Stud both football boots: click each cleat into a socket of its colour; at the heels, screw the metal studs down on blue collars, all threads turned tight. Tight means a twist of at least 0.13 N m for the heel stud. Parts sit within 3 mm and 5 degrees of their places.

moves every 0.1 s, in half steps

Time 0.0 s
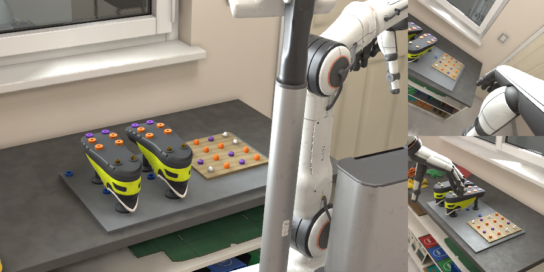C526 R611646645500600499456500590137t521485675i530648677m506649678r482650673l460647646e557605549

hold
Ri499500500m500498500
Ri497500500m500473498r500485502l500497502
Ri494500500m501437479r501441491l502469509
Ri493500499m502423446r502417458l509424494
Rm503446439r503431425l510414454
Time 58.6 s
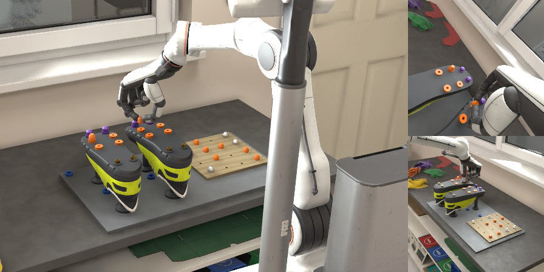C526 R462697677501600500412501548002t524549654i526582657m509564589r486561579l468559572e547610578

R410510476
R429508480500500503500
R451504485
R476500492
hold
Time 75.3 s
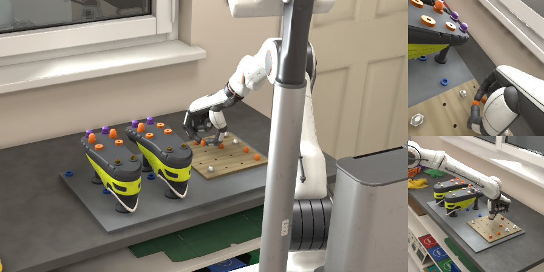C526 R509732716499600500413500549001t525549654i526582656m509562591r486559581l469559573e553627611

R460434464
R449426458
R447424454
R446426453
R443428450
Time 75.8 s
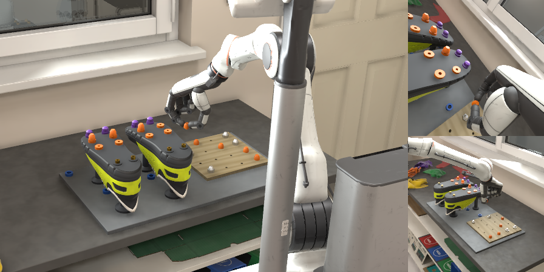C526 R497714706500600500413500549002t525549654i526582656m509563590r485560580l469560572e551618598

R440432450
R443442453
R447450454499498502500
R457466461
R467480471
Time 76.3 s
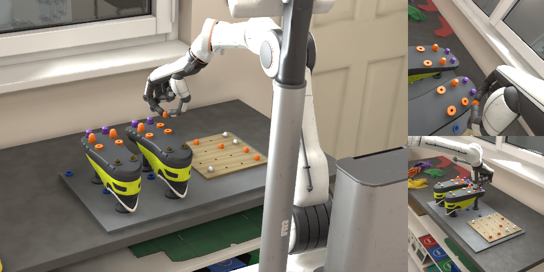C526 R481700693500600500413500548002t525549654i526582656m509564590r485560580l469560572e548613587

R482492484
R495496494
hold
hold
hold
hold
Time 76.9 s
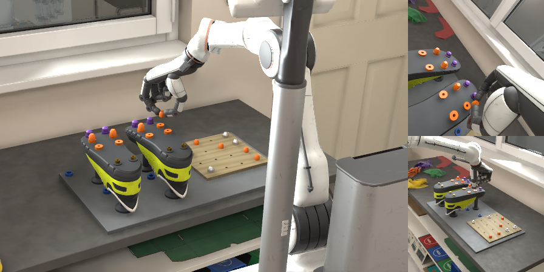C526 R479699692499600500412500548002t525549654i526582656m509564590r485560580l469560572e548613586

R504498498
hold
hold
hold
R498506493
R494514488
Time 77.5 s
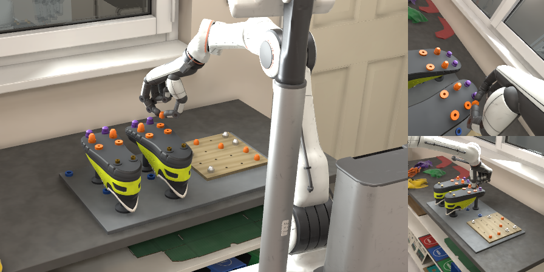C526 R479700691499600500412500548002t525549654i526582656m509564590r485560580l469560572e548612586

R495516486
R497512490
R499510494
R500508497
R500508497
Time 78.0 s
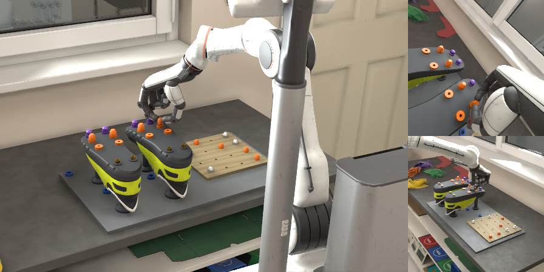C526 R478703690499600500412500548002t525549654i526582656m509564590r485560580l469560572e548612586

R501506498
R501506498
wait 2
Rt500503499i501496498
R501502498t501500500i500499500
Rt500499500i500501500
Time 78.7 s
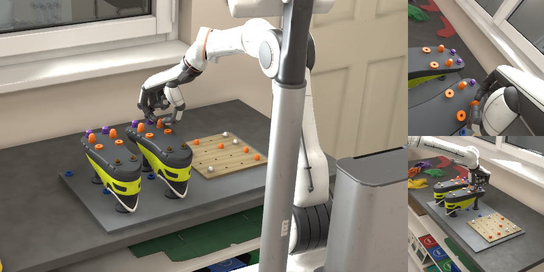C526 R478705690499600500412500548003t525549654i526582656m509564590r485560580l469560572e548612586

R501500498t500498500i500502500
R502498497t500498500i500503500
R501494498t500497500i499503500
R503484500t500495500i499506500m500499506r500499502l501498504
R504476501t500497501m500499508r500497509l500498504
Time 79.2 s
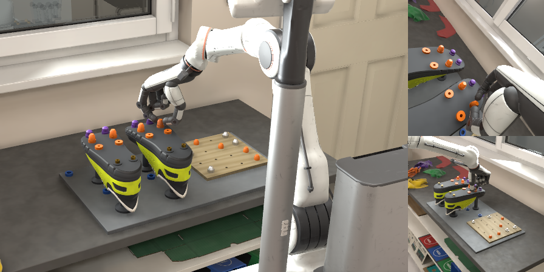C526 R478703690499600500412500548009t525545653i525587656m509563591r485560580l469559573e548612586

R512480514t500498501m500500508l501497508
R521490532m499500508r500499504l500499505
R535516553m499499507r500500503l501500504
R547538567r500500503l501500502
R551556575m500500503r500499504l501500502
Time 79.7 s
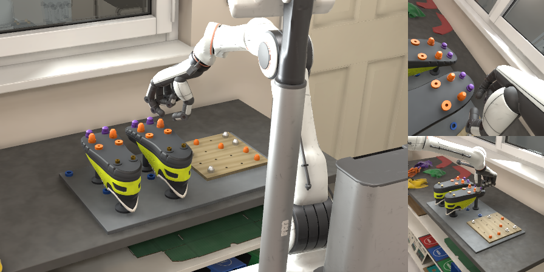C526 R485705700500600500412500548012t524543654i525590656m509561604r486557590l469557581e548616593

R551562578r500500503l500500502
R552566576r500500503l500500502
R551566575
R549568574l501499501
R546568568l501499501
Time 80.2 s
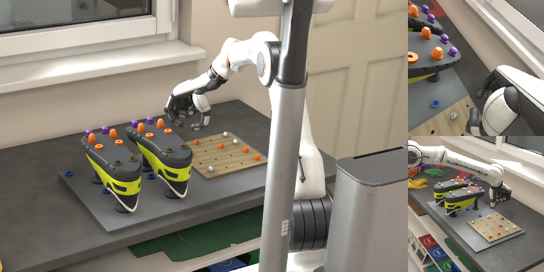C526 R497721719499600499412500548012t524543654i525590656m509562605r486557594l469556584e549629613

R538560555
R526550541
R513538523
R505530506
R501516498
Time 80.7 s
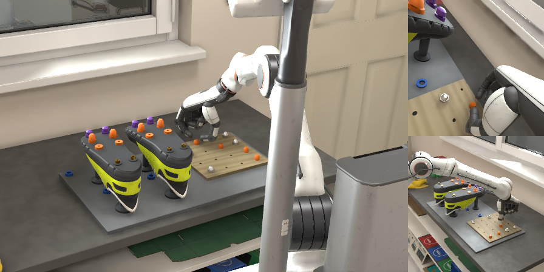C526 R504736730499600499412500548012t524543654i525590656m509562605r486557594l470555585e551639622

hold
hold
hold
R500498500
R500502500t500505500i500495500
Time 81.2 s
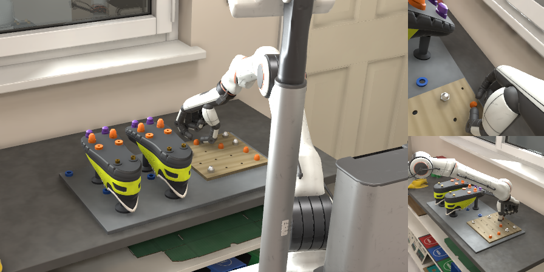C526 R504738731499600500412499548012t524543654i525590656m509562605r486557594l470555585e551639622

R498512499501500498500i501491500
R498514499i501496500
Rt500502500i501495500
Rt500502500
Rt500502500
Rt500500499i500499499
